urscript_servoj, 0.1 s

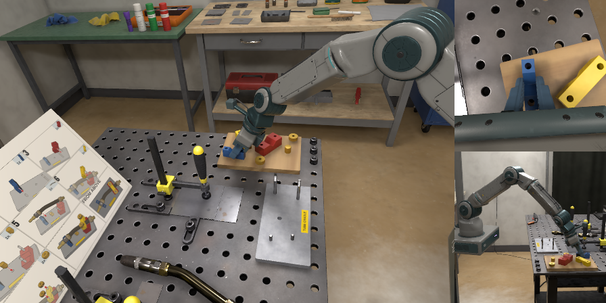R joints 16 50 -1 81 30 24 133, 751 -157 34, 50 5 -87, 10 -99 0, 18. Torso joints 513. Base. Camera 391 491 626, 40 -67 -62, -89 -46 -8
servoj([0.2730, 0.8702, -0.0167, 1.4175, 0.5237, 0.4109, 2.3225])
rq_move(214)
set_torso([0.513])
set_base([0.000, 0.000, 0.0000])

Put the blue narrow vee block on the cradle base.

servoj([0.2544, 0.8269, -0.0440, 1.4208, 0.5169, 0.4532, 2.3457])
rq_move(255)
set_base([0.000, 0.000, -0.0002])
